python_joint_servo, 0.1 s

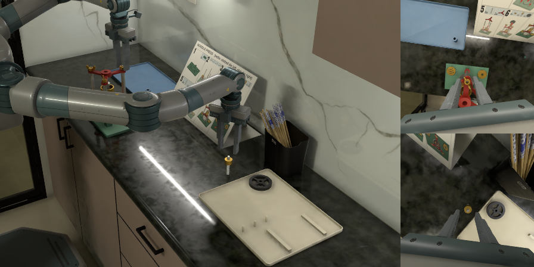R joints 92 53 -91 65 91 -90 -18, 696 -520 115, 0 1 -100, 50 -87 -1, 47. L joints 105 23 -92 100 -76 91 -87, 576 57 226, 0 0 -100, 28 -96 0, 37. Torso joints 668. Base. Camera -242 -1807 1140, 46 72 -52, 85 -53 1
right.servo_j([1.598, 0.918, -1.594, 1.134, 1.590, -1.572, -0.309])
right.gripper.move(0.047)
left.servo_j([1.834, 0.406, -1.612, 1.748, -1.326, 1.590, -1.517])
left.gripper.move(0.037)
torso.move(0.668)
base.move(0.000, 0.000, 0.000)

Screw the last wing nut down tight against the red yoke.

right.servo_j([1.599, 0.920, -1.593, 1.138, 1.590, -1.573, -0.307])
left.servo_j([1.881, 0.404, -1.676, 1.753, -1.298, 1.536, -0.871])
left.gripper.move(0.050)
